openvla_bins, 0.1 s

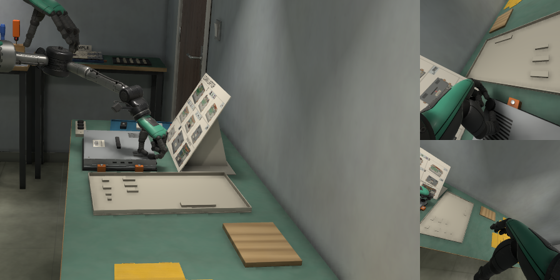R -390 -234 1488, -8 96 27, 99 10 -4, 96, tips 15 -12 123, 21 106 124, 4 106 125, -13 107 122, -28 104 102. L -191 60 1993, -8 96 28, -87 -21 45, 17, tips 17 -25 107, 17 -69 108, 7 -45 70, -10 -40 62, -22 -40 56. Base. Camera 658, 8 -96 -27

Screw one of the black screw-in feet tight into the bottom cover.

128 128 128 128 128 128 255 128 128 128 128 128 128 128 128 128 128 128 128 128 128 128 127 128 128 131 96 119 44 128 128 128 128 128 128 128 128 128 128 128 128 127 128 129 128 128 128
